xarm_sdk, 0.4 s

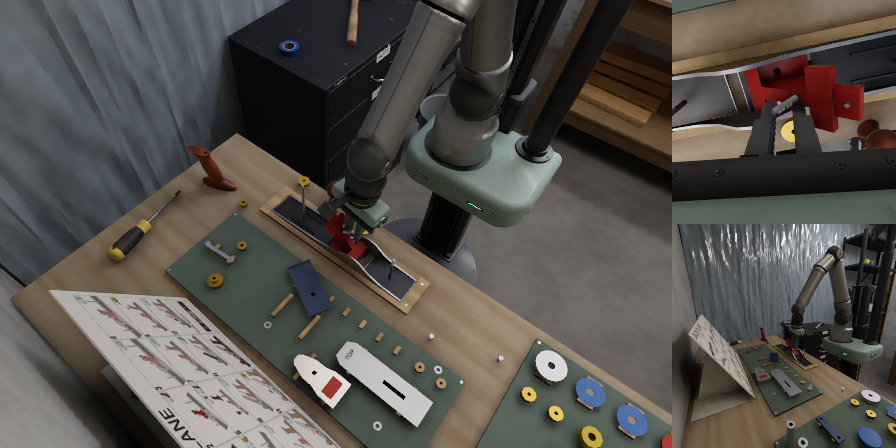R 408 -43 876, 3 -6 -100, -11 -99 5, 16. Base. Camera 846 237 1639, -46 -34 -82, -62 78 3
arm.set_servo_cartesian([407.8, -42.7, 875.6, 177.0, -2.2, -6.0])
arm.set_gripper_position(122)
base.move(0.0, 0.0, 0.0)

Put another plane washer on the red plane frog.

arm.set_servo_cartesian([414.5, -39.8, 932.9, 177.0, -2.4, -7.0])
arm.set_gripper_position(146)
base.move(0.0, 0.2, 0.0)
